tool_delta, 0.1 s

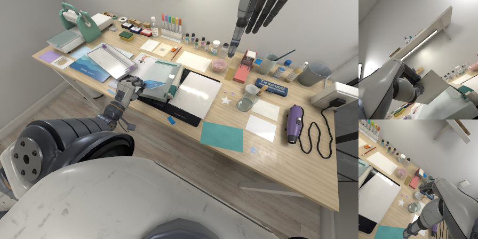R 147 170 312, 0 100 0, 48 0 88, 96, tips 15 -12 123, 21 106 124, 4 106 125, -13 107 122, -28 104 102. L -165 415 383, 41 49 77, -23 87 -43, 0, tips 16 -40 123, 20 -55 126, 4 -53 125, -12 -50 122, -27 -51 109. Camera 1318, 0 89 46, 100 0 0

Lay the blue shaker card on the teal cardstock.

R500500500 L544494496500516510500t500490497i500511496m500502499r500502499l500500500
